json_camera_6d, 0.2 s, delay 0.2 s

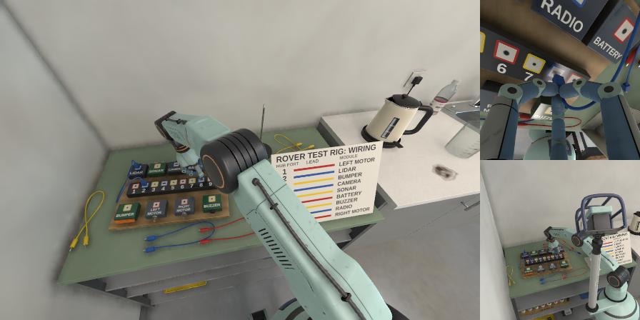R -173 56 781, 22 68 70, 97 -24 -7, 4, tips 0 -12 139, 9 3 133, -9 2 134. Base. Camera 1554, 0 -68 -73
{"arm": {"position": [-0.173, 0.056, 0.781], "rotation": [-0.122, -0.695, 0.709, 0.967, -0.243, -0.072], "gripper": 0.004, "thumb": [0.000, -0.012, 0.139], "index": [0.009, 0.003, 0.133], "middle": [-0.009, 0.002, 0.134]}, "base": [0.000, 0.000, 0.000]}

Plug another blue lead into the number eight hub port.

{"arm": {"position": [-0.173, 0.059, 0.785], "rotation": [-0.122, -0.696, 0.708, 0.967, -0.243, -0.073], "gripper": 0.000, "thumb": [0.000, -0.009, 0.137], "index": [0.001, 0.000, 0.127], "middle": [-0.001, 0.000, 0.128]}, "base": [0.000, 0.000, 0.000]}
